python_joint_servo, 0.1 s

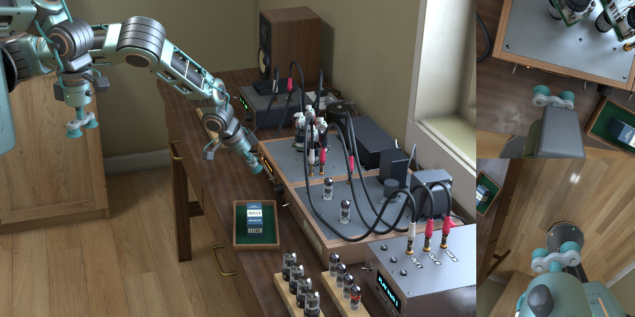R joints 144 0 63 92 60 -53 4, 458 17 374, 0 0 -100, 0 -100 0, 40. L joints 107 2 -43 96 -22 12 38, 555 557 52, 37 37 -85, 71 -71 0, 40. Torso joints 664. Camera 1381 -949 1010, -44 76 -48, 87 50 -2
right.servo_j([2.512, -0.005, 1.103, 1.614, 1.045, -0.921, 0.072])
right.gripper.move(0.040)
left.servo_j([1.867, 0.043, -0.754, 1.668, -0.387, 0.215, 0.672])
left.gripper.move(0.040)
torso.move(0.664)

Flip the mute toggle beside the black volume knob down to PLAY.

left.servo_j([1.868, 0.042, -0.752, 1.657, -0.390, 0.193, 0.676])
